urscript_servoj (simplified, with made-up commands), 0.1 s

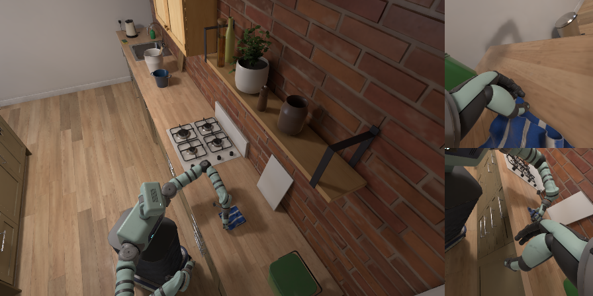R joints 98 84 -63 113 154 -82 -14, 431 -168 147, -1 0 -100, 0 100 0, 40, tips 12 13 104, 18 66 105, 3 66 106. L joints 84 83 -72 110 125 -55 -10, 509 214 13, 0 -1 -100, -45 89 -1, 16, tips 13 -29 103, 17 -53 104, 3 -62 105. Torso joints 179. Camera 697 -514 1590, -21 65 -73, 94 34 3
right: servoj([1.7060, 1.4596, -1.0955, 1.9779, 2.6954, -1.4240, -0.2490])
right: rq_move(129)
right: set_thumb([0.012, 0.013, 0.104])
right: set_index([0.018, 0.066, 0.105])
right: set_middle([0.003, 0.066, 0.106])
left: servoj([1.4600, 1.4532, -1.2541, 1.9140, 2.1862, -0.9537, -0.1809])
left: rq_move(203)
left: set_thumb([0.013, -0.029, 0.103])
left: set_index([0.017, -0.053, 0.104])
left: set_middle([0.003, -0.062, 0.105])
set_torso([0.179])

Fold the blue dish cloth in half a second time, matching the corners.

right: rq_move(128)
right: set_thumb([0.013, 0.013, 0.104])
left: servoj([1.4627, 1.4517, -1.2538, 1.9137, 2.1861, -0.9560, -0.1775])
left: rq_move(211)
left: set_thumb([0.013, -0.030, 0.104])
left: set_index([0.017, -0.052, 0.104])
